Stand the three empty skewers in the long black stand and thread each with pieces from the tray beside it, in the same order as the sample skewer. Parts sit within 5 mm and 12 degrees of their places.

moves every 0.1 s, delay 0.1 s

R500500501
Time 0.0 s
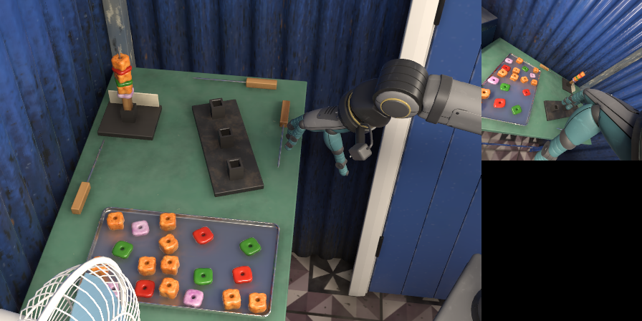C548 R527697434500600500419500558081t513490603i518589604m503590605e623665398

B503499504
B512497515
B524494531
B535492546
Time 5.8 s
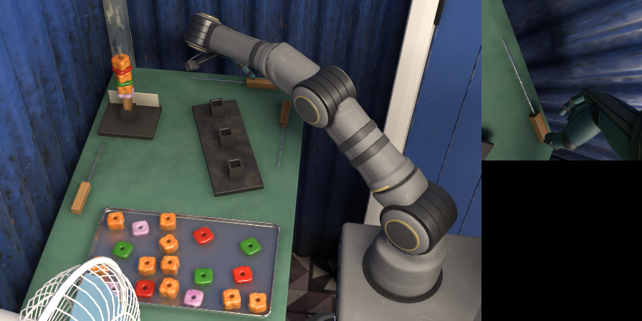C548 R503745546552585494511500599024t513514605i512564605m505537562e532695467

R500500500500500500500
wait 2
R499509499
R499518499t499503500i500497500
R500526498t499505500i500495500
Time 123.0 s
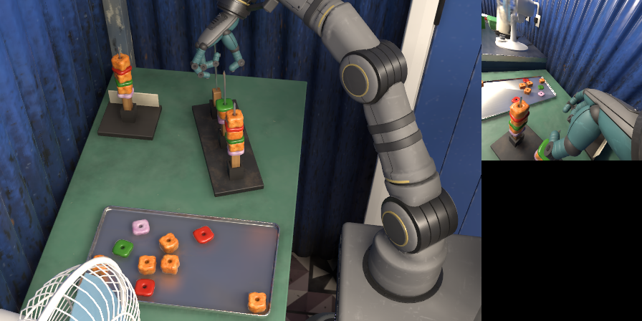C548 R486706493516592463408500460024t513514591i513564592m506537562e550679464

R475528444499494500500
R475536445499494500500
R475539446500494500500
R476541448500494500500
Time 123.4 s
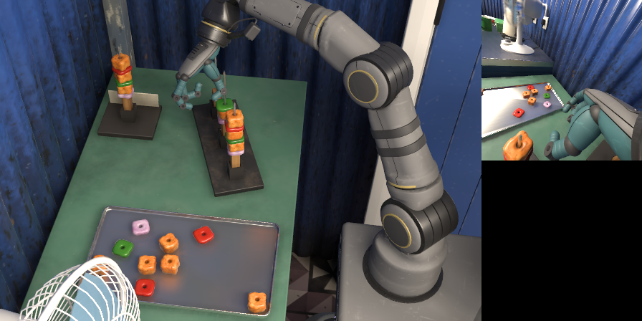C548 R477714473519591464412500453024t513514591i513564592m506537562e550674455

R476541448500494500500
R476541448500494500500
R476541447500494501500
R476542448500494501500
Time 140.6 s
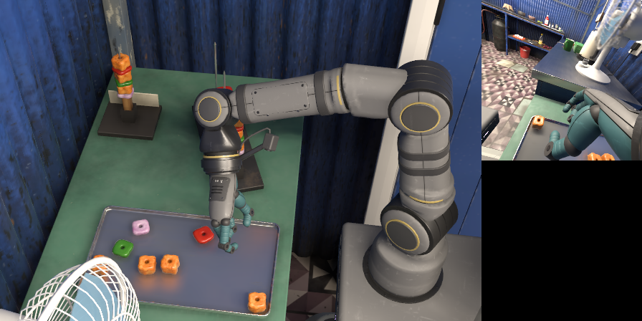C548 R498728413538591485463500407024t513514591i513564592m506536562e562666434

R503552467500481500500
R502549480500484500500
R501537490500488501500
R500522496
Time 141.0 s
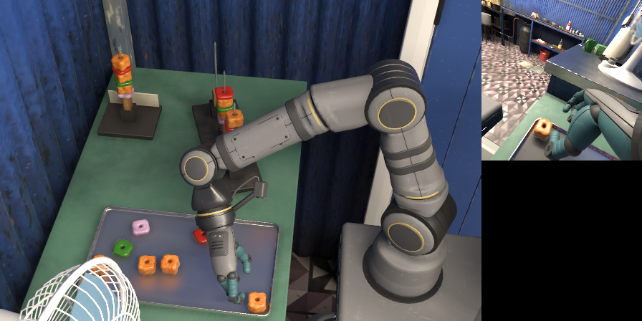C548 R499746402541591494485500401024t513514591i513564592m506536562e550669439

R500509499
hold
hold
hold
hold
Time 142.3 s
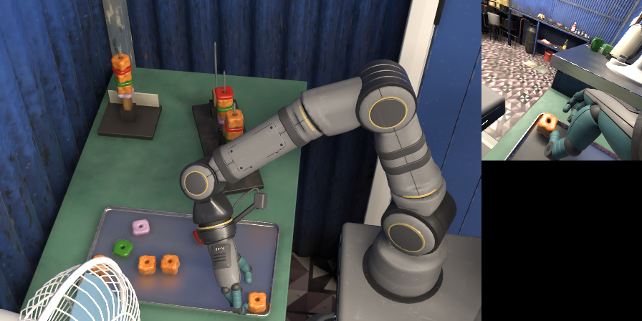C548 R501751402540591495487500401024t513514591i513564592m506536562e550670439

R505513500t501505500i501495500
R501508500i501495500
R500504501i501495500
Ri500495500
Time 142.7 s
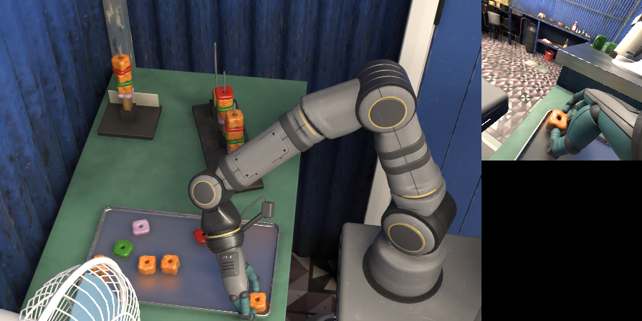C548 R503755401540591495487500401018t514518591i514560592m506536562e549670439

Rt500502500i500497500
Rt500499499i500499499
R500500500t500502499i501497499m500500499
Rt500503499i501496498m500500497
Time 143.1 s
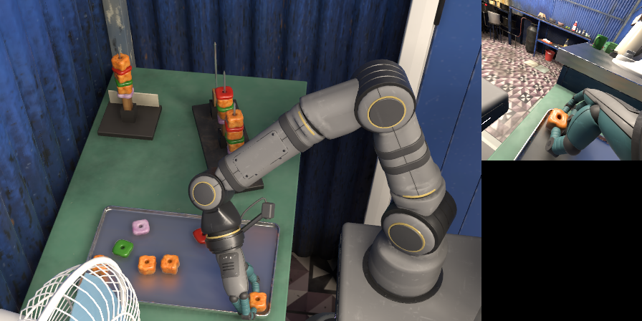C548 R503755401540591495487500401016t514519591i514557592m506536562e549670439

Rt500505499i501495499
Rm500500497
R500500500t500504499i500495499m500500497
hold
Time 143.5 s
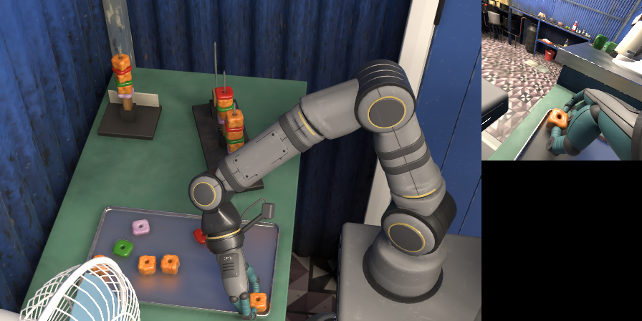C548 R503755401540591495487500401014t514520591i515556592m506537558e549670439

Rm500500497
hold
hold
R500483501m500500498
R500466503500501500500
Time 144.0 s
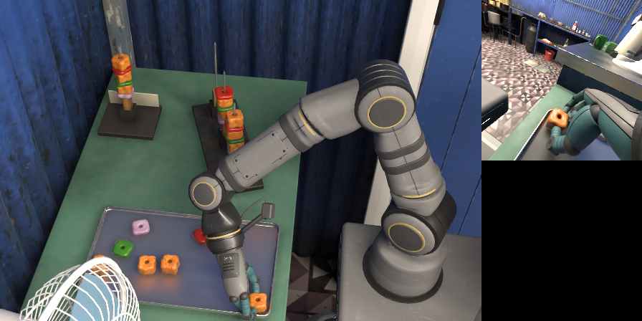C548 R503755401540591495487500401014t514520591i514556592m506537555e549670439

R498447510500504500500
R497440519500508500500i501494498m500501499
R495440533500513499500
R494444544499517499500
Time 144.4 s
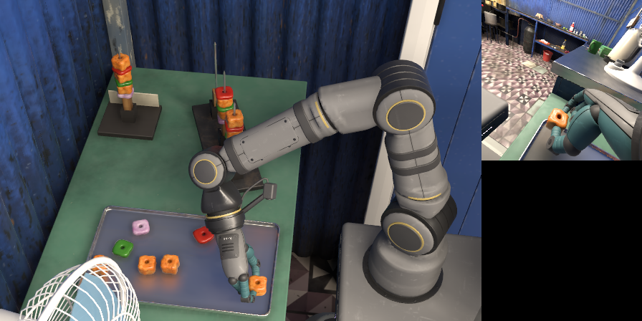C548 R503739405539592493482500402014t514520591i514556592m506537553e559666434

R493451554499521499500
R492457559499523499500
R492461562500525499500
R491462563500525499500
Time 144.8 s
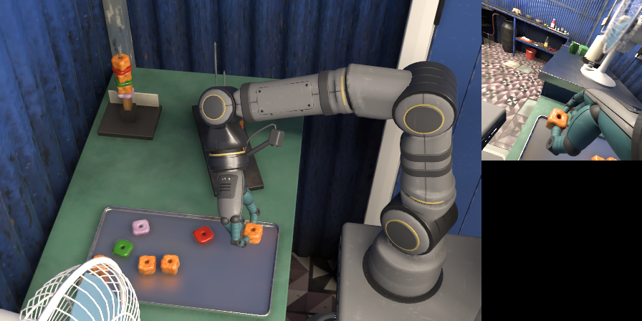C548 R500725419537591484463500407014t514520591i514556592m506538553e563666433

R491463564500525500500
R491464564500525500500
R492468564500525500500
R492472565500525500500
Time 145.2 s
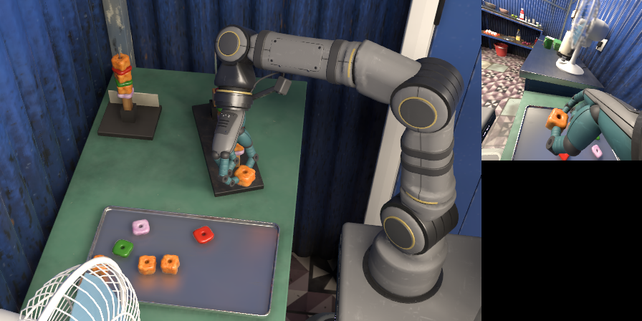C548 R497712439532591474438499422014t514520591i514556592m506538553e564666436

R492479566500525499500
R491484568501525499500
R491489569501525500500
R491493570501525500500e491511533
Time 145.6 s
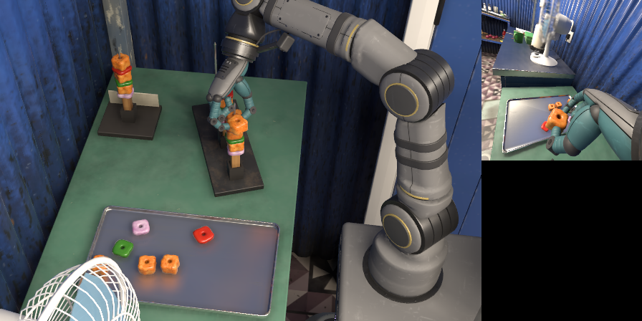C548 R493703464522591465416500446014t514520591i514556592m506538553e560668445

R490497570500525500500
R490499569500524500500
R491501562500522501500
R493502551501518501500
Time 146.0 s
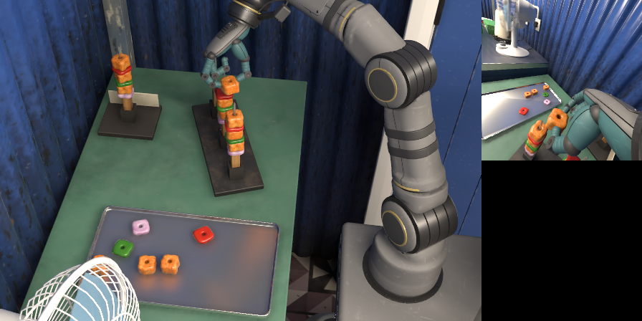C548 R490702484514591461405500468014t514520591i514556592m506538553e557671454

R495502533501512500500
hold
R499500505500502500500
hold
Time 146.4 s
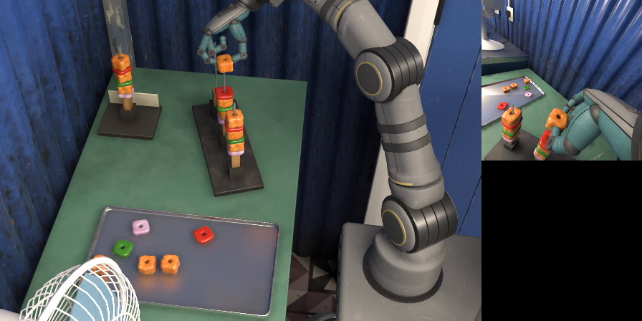C548 R488703497507591460401500484014t514520591i514556592m506538553e555675461

hold
hold
R499503501
R498506501
R499510501
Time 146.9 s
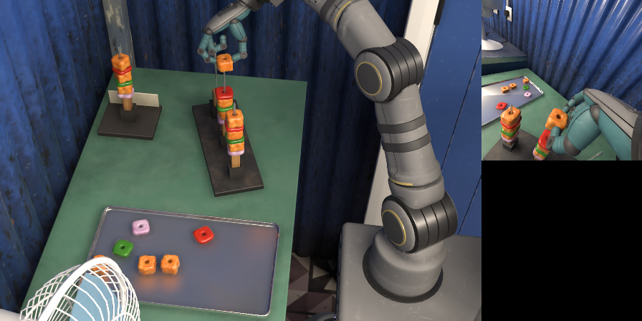C548 R488703497506591460401500484014t514520591i514556592m506538553e555675461

R499514500
R500520500
R500525500
R500528500
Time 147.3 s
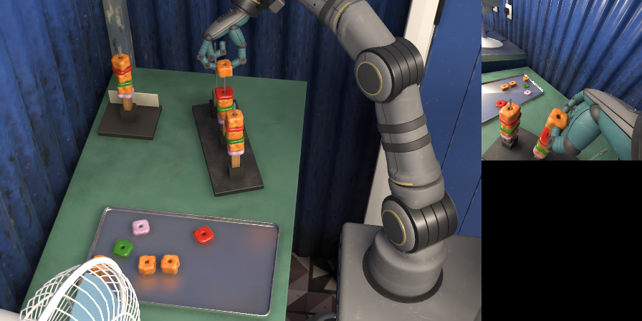C548 R488707498506591459401500484014t514520591i514556592m506538553e555675461

R499527500t500503499i501496499
R499520500t500501500i500498500
R499512500t500499500i500501500
R500505500t500498500
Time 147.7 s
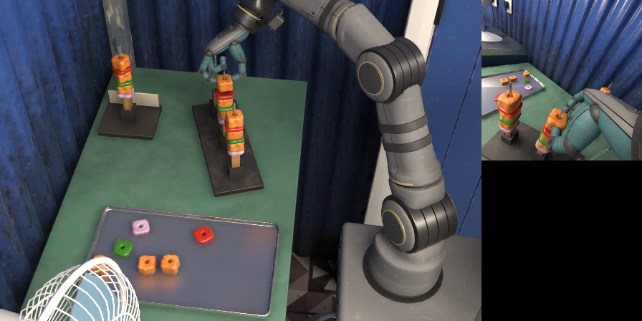C548 R488716498506591459401500484014t514520591i514557592m506538553e556675460

R500502500t500498499i500502499
Rt500497500i500502500
Rt499495500i499506500m500500501
Rt499497500i499505500m500499505
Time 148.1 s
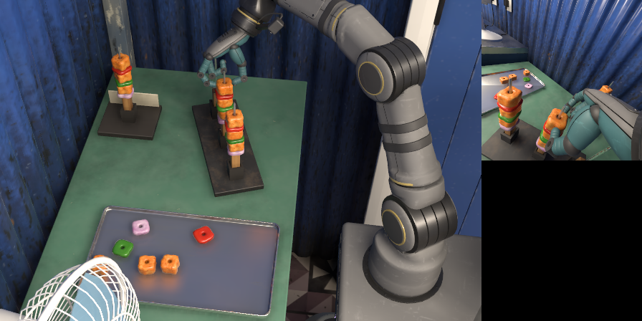C548 R488717498506591460401500484018t514518591i514559592m506538553e556675460

Ri500503499m500500505
R500491500t500498499i500503499m500500505
R500476500t500498500m500500505
R495464494500501500500
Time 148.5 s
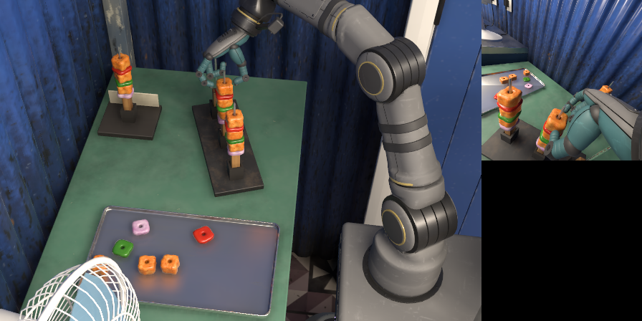C548 R488716498506591460401500484024t513514590i514565591m506537558e556675460

R488460484500502500500
R478473471500504500500m500500501
R470495461500505500500
R466517455500506500500
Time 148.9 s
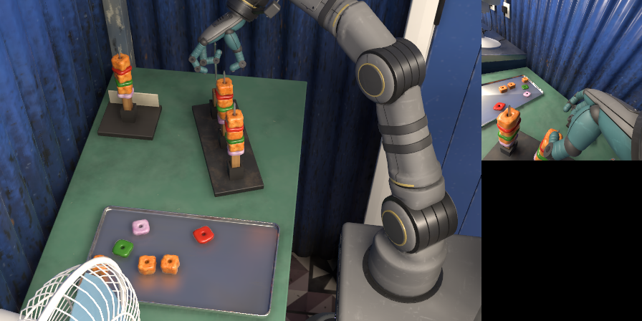C548 R484705492505591460401500487026t513513591i513566591m506537562e556673456

R465531453500507500500
R466538454500507500500
R467542455500507501500
R468543456500507501500
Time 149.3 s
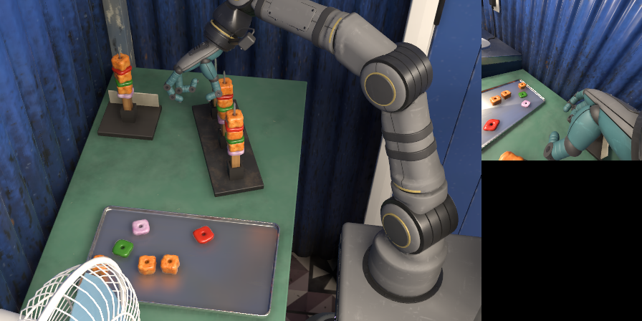C548 R474713478503591459400500494026t513513591i513566591m506537562e556670450

R468544456500507500500
R468543457501507500500
R467544457501507500500
R468544458501507501500
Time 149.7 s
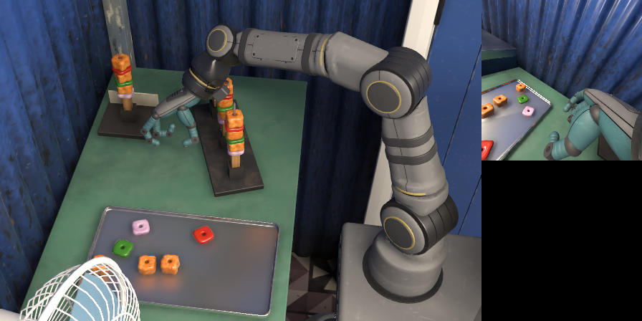C548 R462729462499591459400500502026t513513591i513566591m506537562e554670446

R469546458500507501500
R473546464500506500500
R480543472500506500500
R487533483
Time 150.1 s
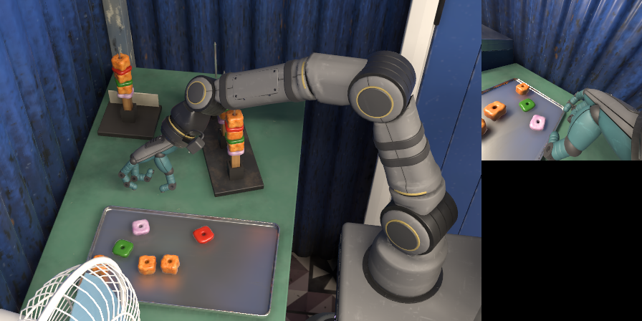C548 R453743450496591459400500509026t513513591i513566591m506537562e549671446

R494519492
hold
hold
hold
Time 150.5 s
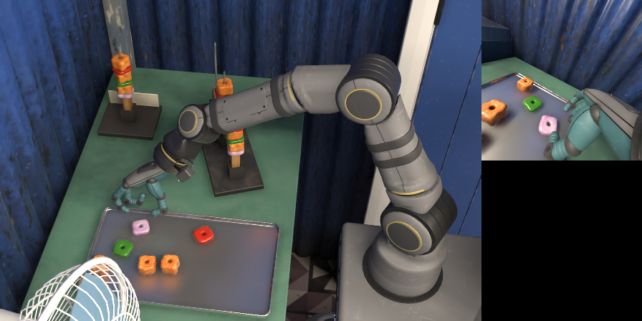C548 R450751446495591460401500512026t513513591i513566591m506537562e545673447

hold
R499507495500498500500
R498514489500496500500
R498518488500495500500
R499517491500495500500t500503499i500497500
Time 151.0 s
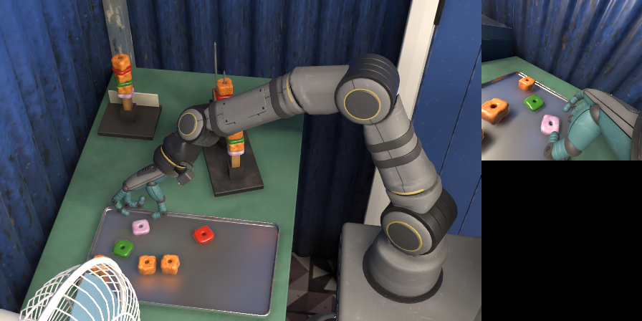C548 R449753444496591460401500511026t513513591i513566591m506537562e545674447

R500513496t500505500i500495501
R500508499i500495500
R500504500i501495500
Ri500495500
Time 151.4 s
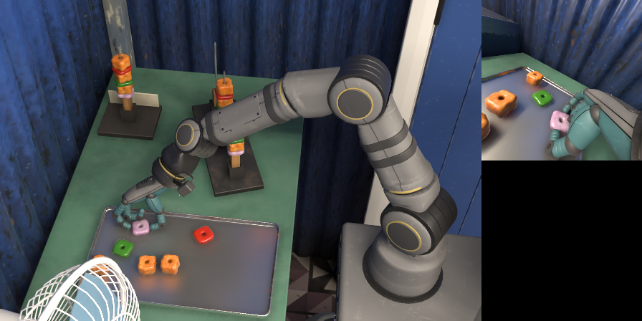C548 R449758442497591460400500506020t513516591i514562592m506537562e542676449

Rt500502500i500495500
Rt499499500i500499500
Rt499501499i500498499m500500499
Rt500503499i501497498m500500497
R500493500
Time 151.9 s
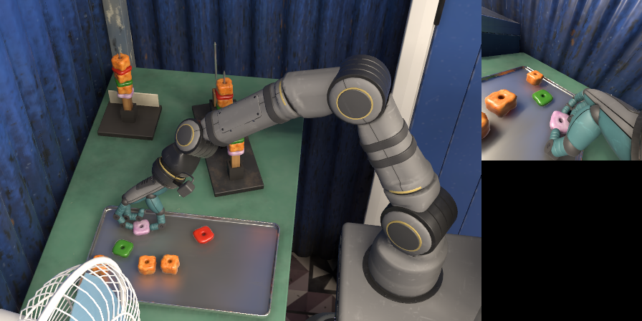C548 R449758442497591460400500506017t514517590i514558591m506537561e542676449

R500478501t500504500i501496499m500500497
R502460506m500500497
R505446513t500501500i500497500
R510443523m500500498
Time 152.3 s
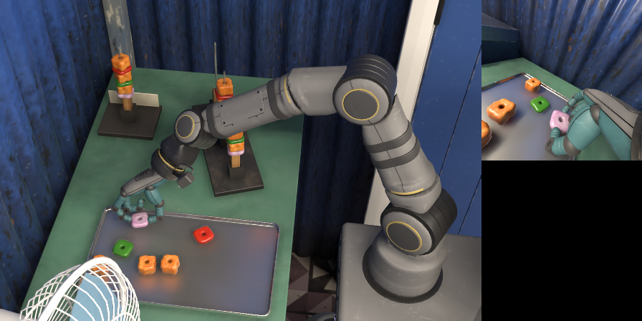C548 R450750443497591460400500506016t514519591i515558591m506537557e544674447

R515445534
R520453545
R523461552t499502499i500496499
R525467556i501495499
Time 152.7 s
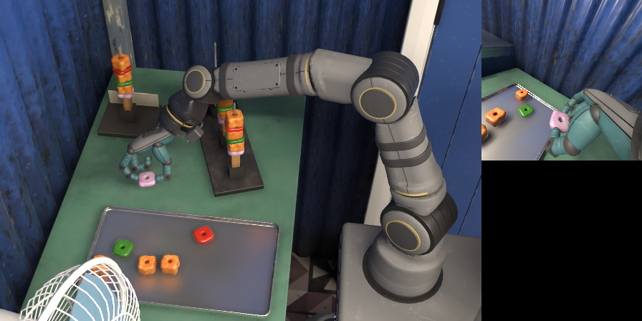C548 R455731456497591460400500507016t514518591i514558592m506537556e552670445

R526469557i501495498m500500499
R526470558t500503499i501494498m500501498
R526470558500501500500
R526471558m500501498
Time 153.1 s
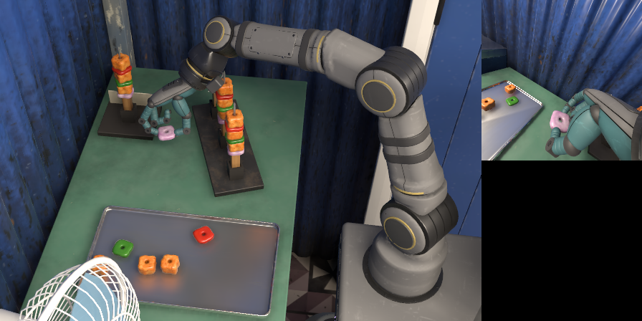C548 R463722473497591460400500506016t514519591i514558592m506538554e554670448

R526471557i501495498
R526472557
R526472558t500501499i501496499
R526474559t500502499m500499501
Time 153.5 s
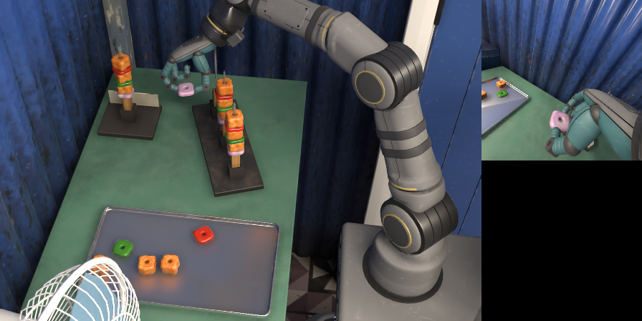C548 R471713492497591460400499507016t514519591i514558591m506538553e553673454

R526477560
R525484556t500503499i500495498
R522492549m500500499
R516499536500501500500
